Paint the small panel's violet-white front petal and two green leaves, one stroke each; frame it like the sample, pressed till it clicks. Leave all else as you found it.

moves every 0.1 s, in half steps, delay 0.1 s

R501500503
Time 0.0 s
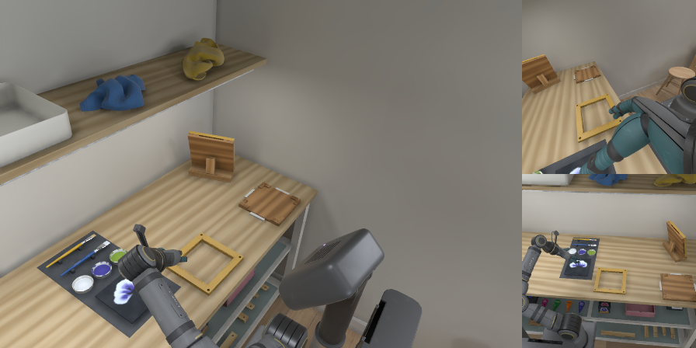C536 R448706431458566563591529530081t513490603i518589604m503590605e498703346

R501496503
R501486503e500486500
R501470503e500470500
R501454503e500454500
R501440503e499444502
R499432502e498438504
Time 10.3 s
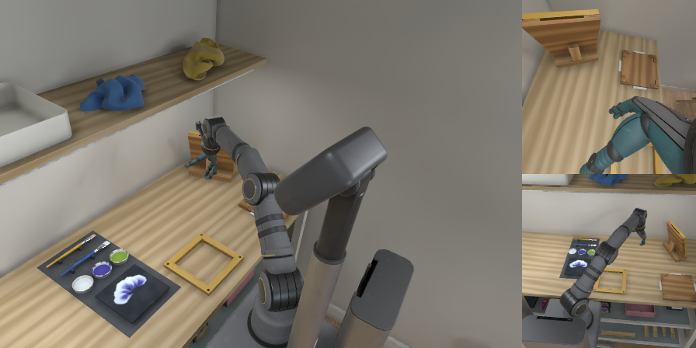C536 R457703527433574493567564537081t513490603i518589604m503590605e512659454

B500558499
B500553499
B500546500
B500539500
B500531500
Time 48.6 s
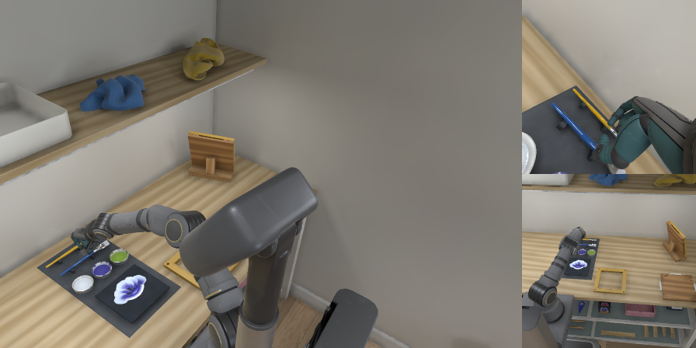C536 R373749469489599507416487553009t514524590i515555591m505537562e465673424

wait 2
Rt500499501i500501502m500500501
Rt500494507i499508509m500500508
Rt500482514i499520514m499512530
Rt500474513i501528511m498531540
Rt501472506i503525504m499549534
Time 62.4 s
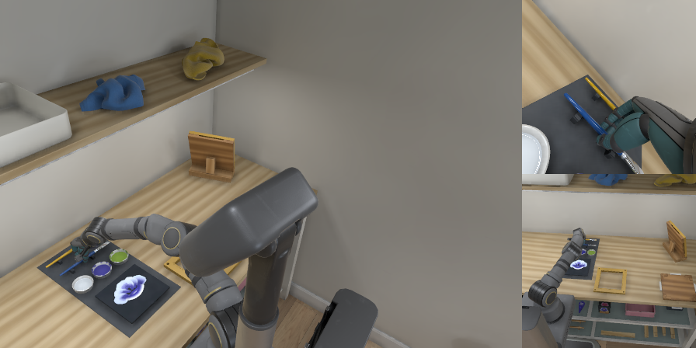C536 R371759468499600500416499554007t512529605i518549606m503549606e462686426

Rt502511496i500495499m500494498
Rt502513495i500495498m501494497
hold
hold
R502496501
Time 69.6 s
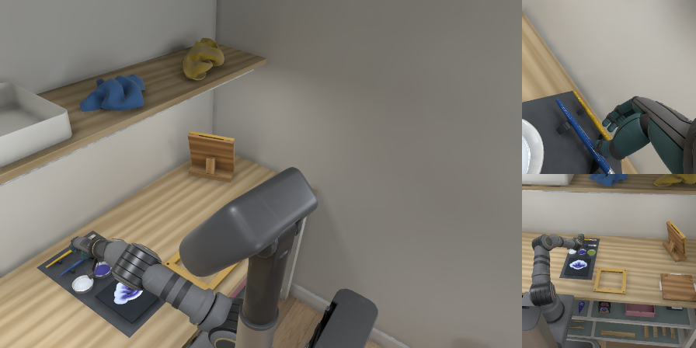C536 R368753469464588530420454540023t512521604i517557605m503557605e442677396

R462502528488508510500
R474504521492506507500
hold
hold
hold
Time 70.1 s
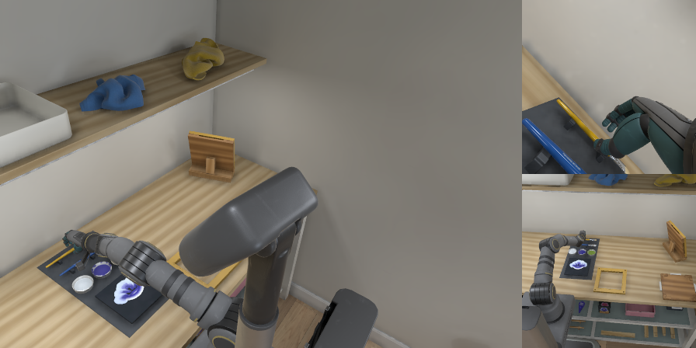C536 R361753474460588525426453547023t513522605i517557605m503557605e443683402

R500498500
hold
R500500500
R499504502
R496510505
R492518507
R489524508
R489524508
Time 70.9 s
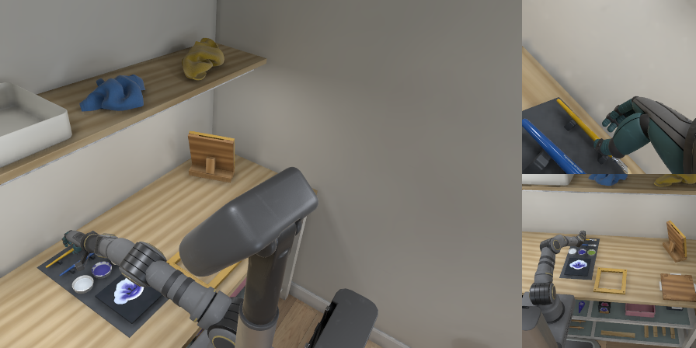C536 R360755475460588525426453548023t513522605i517557605m503557605e443685403

R490522506
R494516504
R496510505
hold
hold
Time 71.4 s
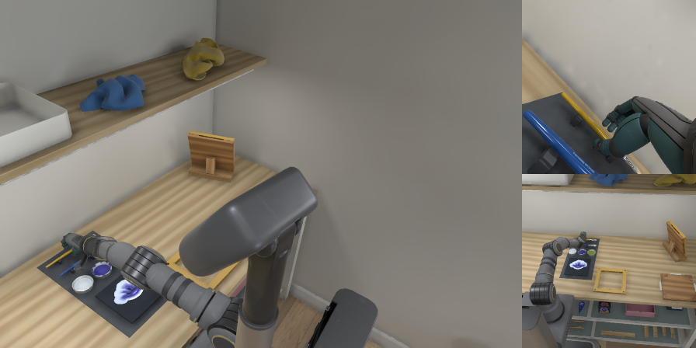C536 R358759476460588525426453548023t513522605i517557605m503557605e443690405

hold
hold
Rt501509500i500491500m500491500
hold
hold
hold
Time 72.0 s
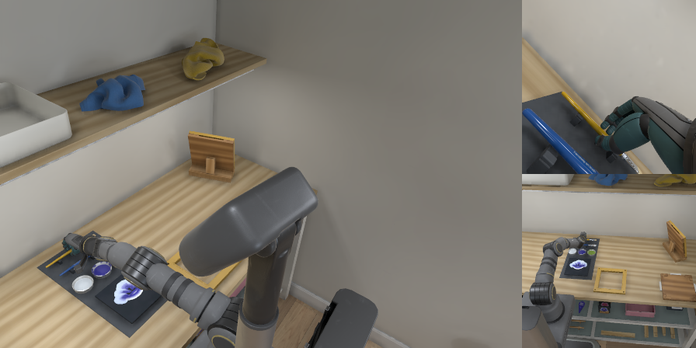C536 R358759476460588525426453548009t514528605i517550606m503550605e443690405

Rt500503500m500498500
Rt499505499i501498499m500497500
Rt499506498i501497499
R500500500t499508498i501496499m500496499
Rt500508497i500496499m500496498
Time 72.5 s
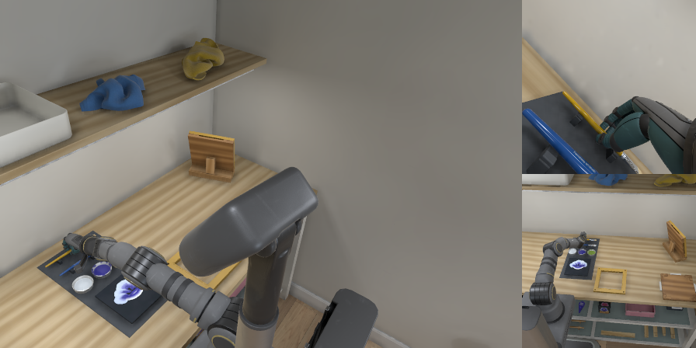C536 R358759476460588525426453548006t513530605i518548605m503548606e443690405

Rt500509496i499495498m500496497
hold
hold
hold
hold
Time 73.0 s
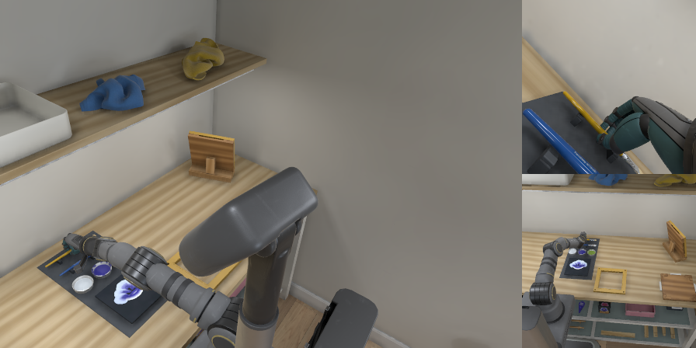C536 R357759476460588525426453548005t513530604i518548605m503548605e443690405

R502494501
R502480501e496486494
R502464501e496468494
R500450500e498454495
R500450500e498452499
R500464500e498464499
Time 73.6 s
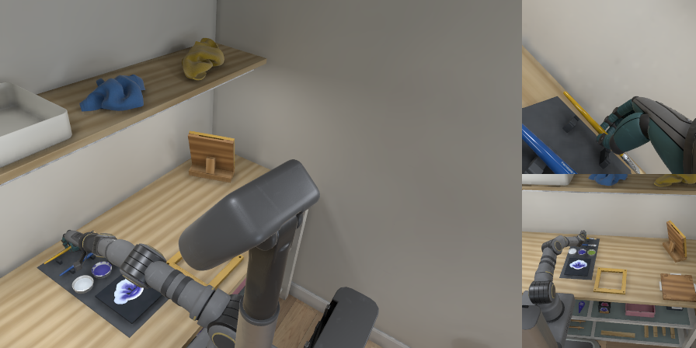C536 R358755476460588525426453548005t513530604i518548605m503548605e443686404

Re500480500
hold
hold
hold
hold
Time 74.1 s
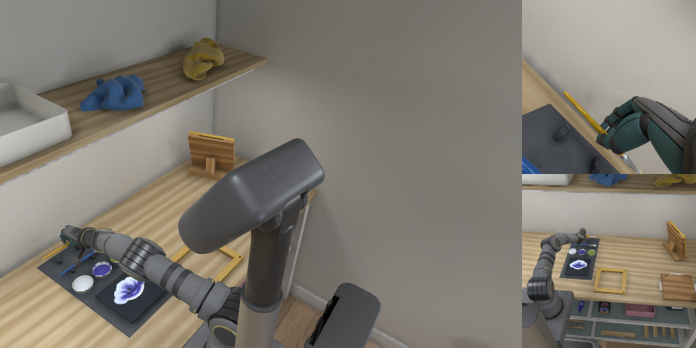C536 R357750476460588525426453548005t513530604i518548605m503548605e443682405

R508494497498502504500
R516492494493504505500
R528486489486506511500
R541484484480510515500
R554480480472514520500
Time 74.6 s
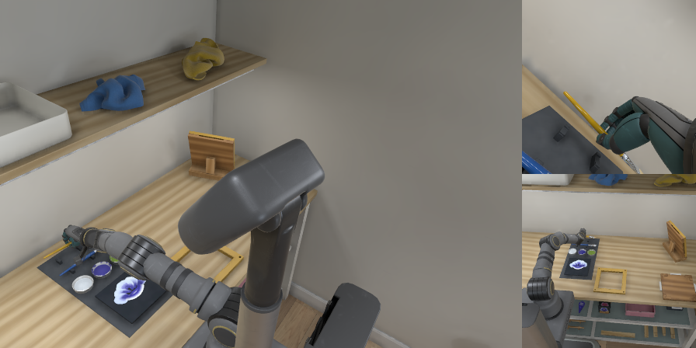C536 R360749475457588522429453551005t513530604i518548605m503548605e443679404

R563476475466518524500
R569474473463520526500
R571474472463520526500
R571474472463520526500
R569474472464518525500
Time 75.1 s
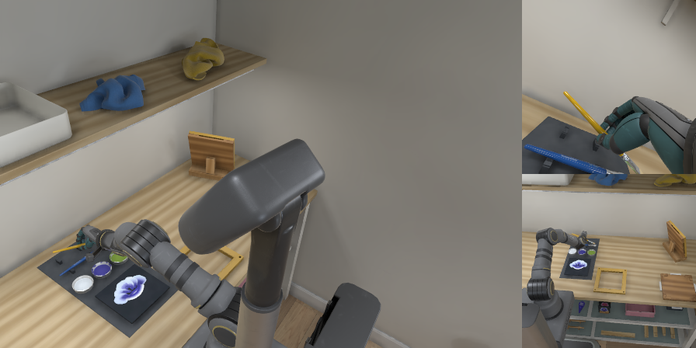C536 R373744469445583508445456571005t513530604i518548605m503548605e446665402

R564476473466516524500
R556480476470514521500e527458500
R543486481476512517500
R530490488483508512500
R519494494
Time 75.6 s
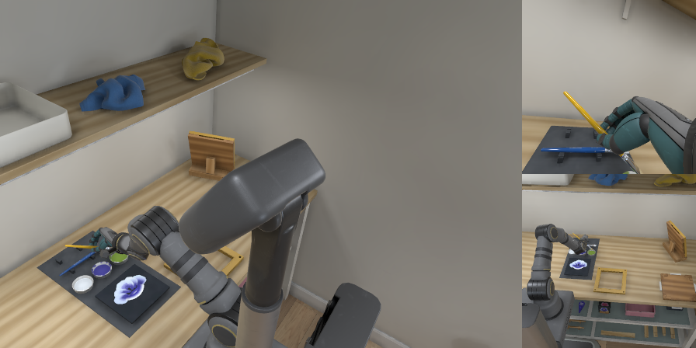C536 R385740464433574497459466585005t513530604i518548605m503548605e452655403

hold
hold
hold
R499506502
R499514502
R500530500
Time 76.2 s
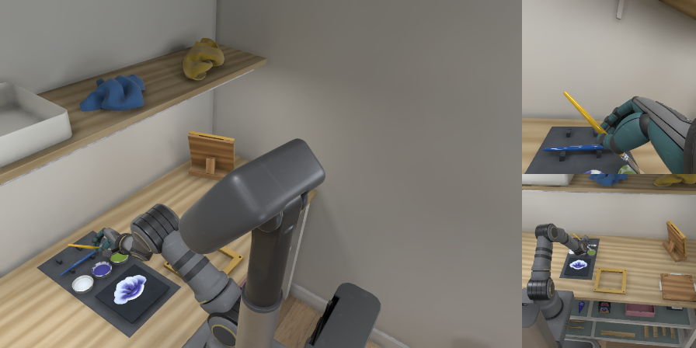C536 R386739464431573496461468586005t513530604i518548605m503548605e453654403

R500540500
R500542500
R502536501
R502522501
R502510501
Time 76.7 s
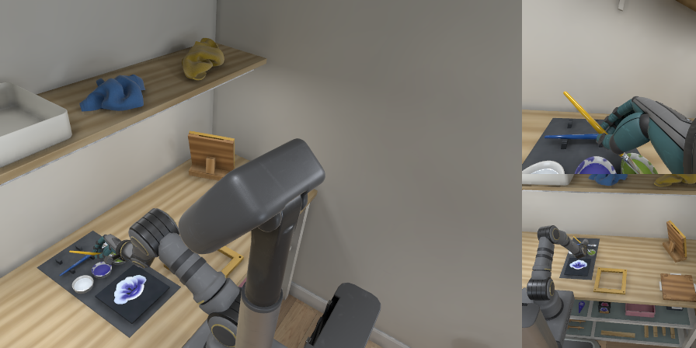C536 R386747463431573496460468586005t513530604i518548605m503548605e451659405

R500502500
R500494500
R500482500
R500468500
R505454498498502499500
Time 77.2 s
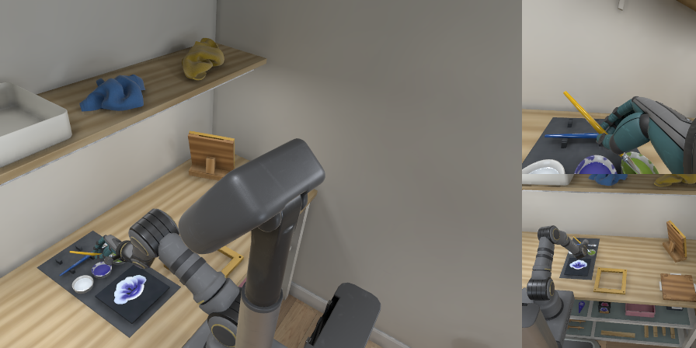C536 R386746463431573496461468586005t513530604i518548605m503548605e451659405

R512448490498504499500
R532458476502510496500
R552476457504516493500
R574496438505522489500e508456437
R589510427506526487500
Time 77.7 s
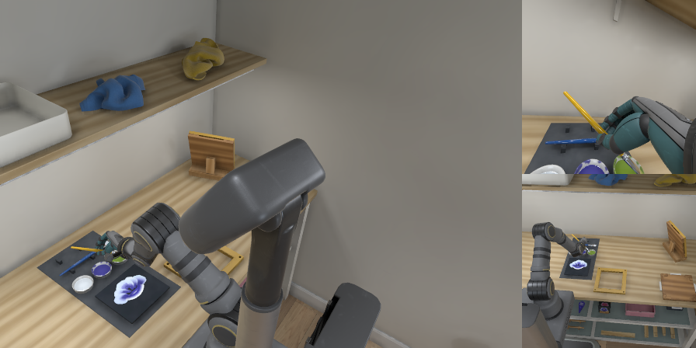C536 R392738459433574501465468588005t513530604i518548605m503548605e455650400

R597518420506528487500
R599520419507528486500
R598520421507528486500
R592520425506528487500
R576516439505522489500
